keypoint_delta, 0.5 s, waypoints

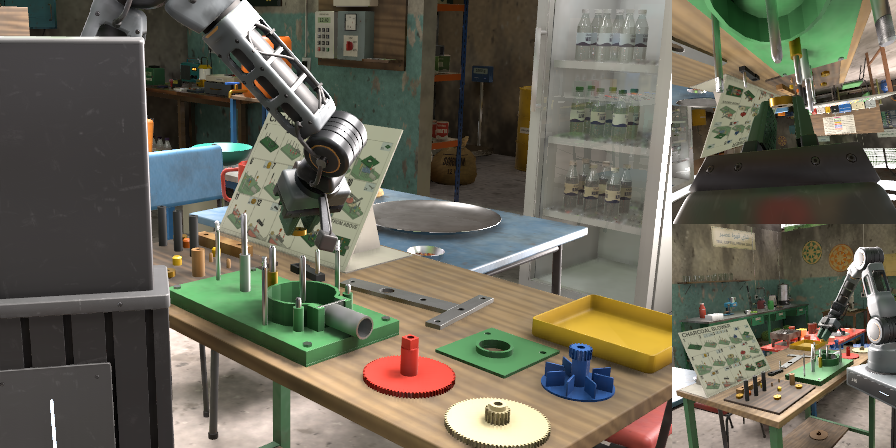R -56 306 1259, -31 73 61, -89 1 -46, 23. Base. Camera 474, 0 24 97, 100 -1 0

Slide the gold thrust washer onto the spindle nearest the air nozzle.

R509513479494500496503499501 B500500500
